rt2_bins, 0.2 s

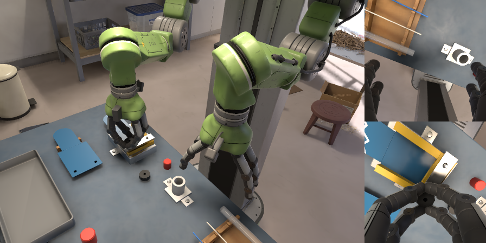R 393 -61 888, 0 0 -100, -44 90 0, 0, tips 19 -5 145, 18 6 146, -18 5 145, -18 -6 146. L 360 198 943, 0 0 -100, 23 -97 0, 126, tips 18 74 147, 18 -74 147, -18 -74 147, -18 74 147. Base. Camera 705 375 1377, -60 -50 -62, -67 74 5

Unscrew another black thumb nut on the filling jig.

0 127 128 128 127 127 218 255 128 128 128 128 128 128 128 128 128 128 128 128 128 128 128 128 128 128 0 128 128 128 128 128 128 128 128 128 128 128 128 128 128 128
